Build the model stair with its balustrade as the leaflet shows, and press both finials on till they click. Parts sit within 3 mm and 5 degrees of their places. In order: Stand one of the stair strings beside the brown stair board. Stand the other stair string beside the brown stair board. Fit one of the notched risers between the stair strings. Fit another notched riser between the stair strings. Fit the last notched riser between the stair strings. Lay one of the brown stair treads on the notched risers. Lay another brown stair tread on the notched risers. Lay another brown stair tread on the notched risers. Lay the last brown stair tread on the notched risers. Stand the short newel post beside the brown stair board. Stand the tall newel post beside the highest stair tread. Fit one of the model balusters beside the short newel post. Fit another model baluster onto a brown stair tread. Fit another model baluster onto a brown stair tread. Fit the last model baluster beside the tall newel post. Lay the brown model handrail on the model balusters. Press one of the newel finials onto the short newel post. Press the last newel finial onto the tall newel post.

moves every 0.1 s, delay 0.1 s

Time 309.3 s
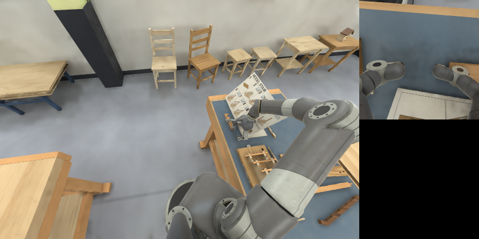C557 R606711354480596483481514597039t500468658i530625657m500530660r470625657e611574297

R478500496
R481500496
R487499497
R492497498
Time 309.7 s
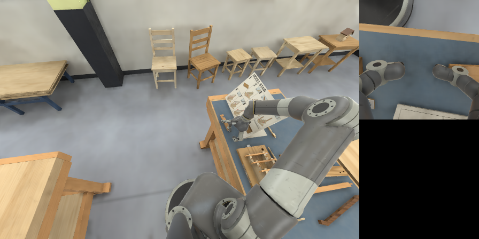C557 R598711352481597483481514597039t500468658i530625657m500530660r470625657e608571298

R498492500
R501487500
R503486500
R503489500
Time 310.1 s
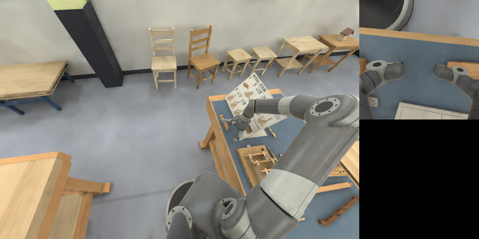C557 R598706352480597483481514597039t500468658i530625657m500530660r470625657e607568296

R502494500
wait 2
R500500500
R500500500500499500500
R500499502500497500500
